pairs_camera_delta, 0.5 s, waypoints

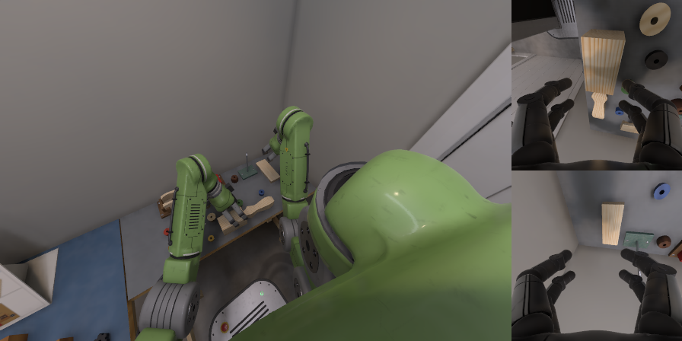R 90 -82 700, -5 15 99, -85 51 -12, 71, tips 19 -44 146, 18 43 146, -18 44 146, -18 -44 146. L -74 151 634, 36 60 72, -49 -53 69, 73, tips 18 45 147, 18 -44 147, -18 -44 147, -18 44 147. Base. Camera 674, 0 -64 -77

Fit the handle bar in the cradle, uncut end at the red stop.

R: position x=+0 y=+0 z=+0 grip=+1 thumb thumb_x=+0 thumb_y=+0 thumb_z=+0 index index_x=+0 index_y=+0 index_z=+0 middle middle_x=+0 middle_y=+0 middle_z=+0 ring ring_x=+0 ring_y=+0 ring_z=+0 | L: position x=+0 y=+25 z=+27 grip=-9 thumb thumb_x=+0 thumb_y=-5 thumb_z=+0 index index_x=+0 index_y=+6 index_z=+0 middle middle_x=+0 middle_y=+6 middle_z=+0 ring ring_x=+0 ring_y=-6 ring_z=+0
